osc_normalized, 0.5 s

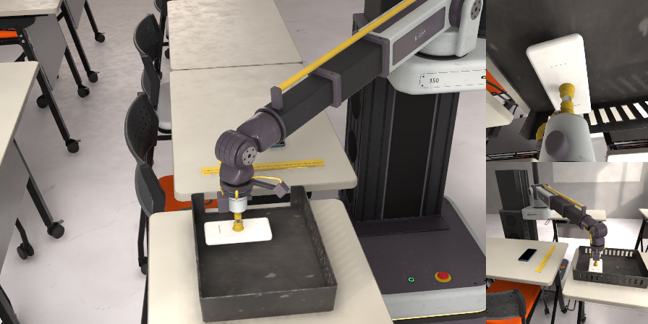R 561 -599 758, 0 0 -100, 100 0 0, 0. Camera 1732 -702 1627, -85 8 -51, 11 99 -2

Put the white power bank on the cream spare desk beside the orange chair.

[-0.265, 0.049, 0.417, 0.000, 0.000, 0.000, 1.00]
